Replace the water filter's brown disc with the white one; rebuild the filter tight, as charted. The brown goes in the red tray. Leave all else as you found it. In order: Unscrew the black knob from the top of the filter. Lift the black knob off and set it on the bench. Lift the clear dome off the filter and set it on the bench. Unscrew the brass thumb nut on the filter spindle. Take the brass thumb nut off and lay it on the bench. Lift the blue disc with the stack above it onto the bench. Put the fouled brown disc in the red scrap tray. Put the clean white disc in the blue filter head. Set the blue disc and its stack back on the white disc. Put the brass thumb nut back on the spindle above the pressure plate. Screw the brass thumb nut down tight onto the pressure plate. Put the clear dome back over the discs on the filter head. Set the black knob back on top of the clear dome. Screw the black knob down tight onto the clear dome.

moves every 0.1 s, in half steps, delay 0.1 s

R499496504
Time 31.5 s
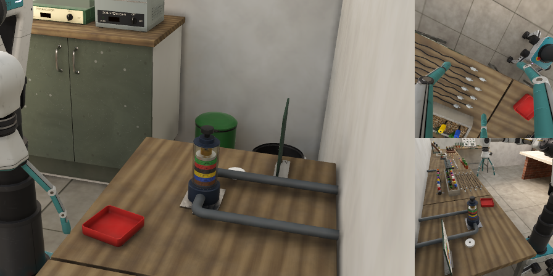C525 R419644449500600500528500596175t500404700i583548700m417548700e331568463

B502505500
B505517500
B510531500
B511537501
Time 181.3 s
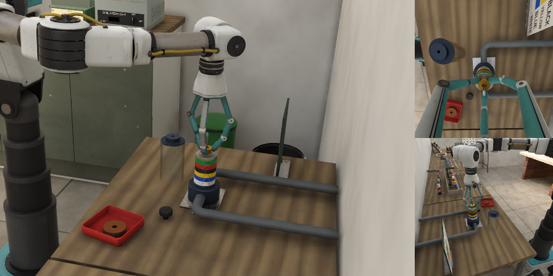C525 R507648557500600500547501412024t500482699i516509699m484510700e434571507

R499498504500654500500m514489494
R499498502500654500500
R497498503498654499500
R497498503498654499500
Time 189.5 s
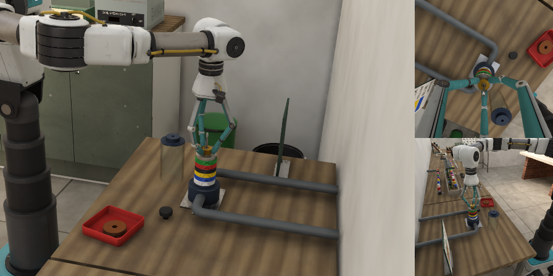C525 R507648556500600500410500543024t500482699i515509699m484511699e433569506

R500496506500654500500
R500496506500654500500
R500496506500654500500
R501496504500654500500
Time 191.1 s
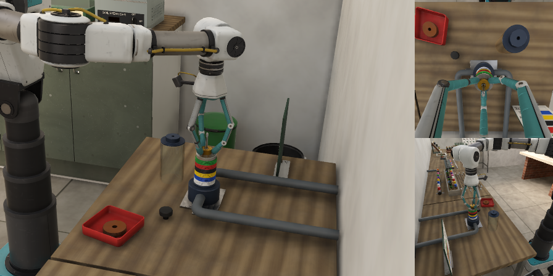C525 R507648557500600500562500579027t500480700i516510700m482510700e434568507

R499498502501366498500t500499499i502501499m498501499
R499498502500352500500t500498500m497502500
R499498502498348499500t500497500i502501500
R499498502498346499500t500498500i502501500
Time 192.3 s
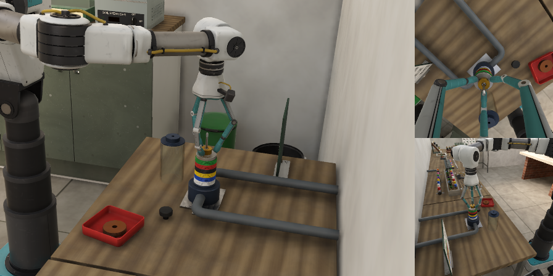C525 R507648557500600501408500460035t500476699i521512699m479512700e434569507

R499498502501348498500
R497498501498348499500
R499498502498346499500
R499498504500346500500
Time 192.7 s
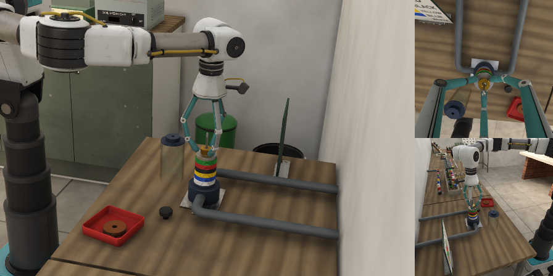C525 R507648556500600500460500408035t500476699i521512699m479512700e434570506

R499496504500346500500
R499496504500346500500
R497498501500346500500
R497498503500346500500e500496500
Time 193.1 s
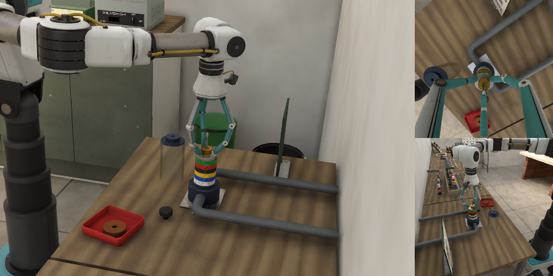C525 R507648557500600500554500416035t500476699i521512699m479512700e434571507

R499498502500346500500
R499496502500346500500
R499498504500346500500
R499498504500354500500
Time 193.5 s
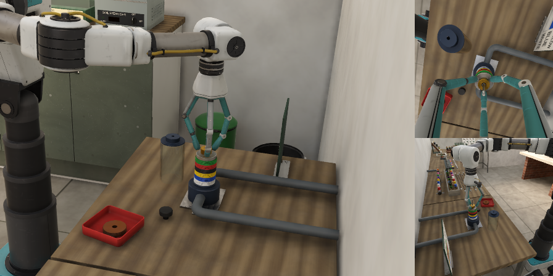C525 R507648557500600500597500477035t500476699i521512699m479512700e434570507

R499498504500396500500
R497498501500442500500
hold
R497498501
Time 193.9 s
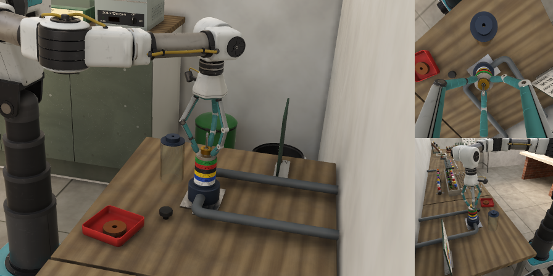C525 R507648557500600500597500523035t500476699i521512699m479512700e434571506

hold
hold
R499498504500502500500t500505500i497498500m505497499
R499498504500504500500
R499498504500506500500i497498500
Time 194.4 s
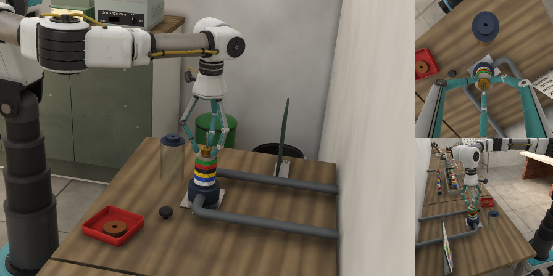C525 R507648557500600500597500522029t500479699i519511699m482511699e434571506

R499496504500516500500t500505500i497498500m500499500
R499496504500554500500t500499500i497498500
R499496504498598499500t500499500i496498500
R499498502498632499500t500506498i494497498m508496498
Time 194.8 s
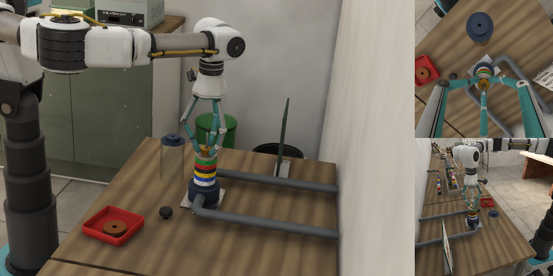C525 R507648557500600500599500488027t500479700i516509699m482511700e434571507

R499498502500648500500t500513496i487493495m515491495
R497498501500652500500t500516495i483492493m518488493
R497498501500654500500t500511496i486494495m514489494e497496497
R497498501500654500500t500511497i486495495
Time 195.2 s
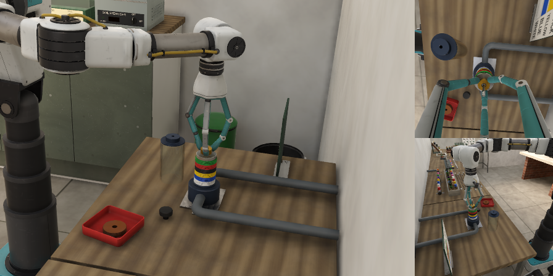C525 R507648557500600500565500424024t500482699i516507699m484512699e434571507

R497498501500654500500i484495495m514487495
R497498501500654500500i485496495m512488495
R497498503500654500500t500512496i483495494m514486494
R497498503500654500500t500514496i481494493m516485493
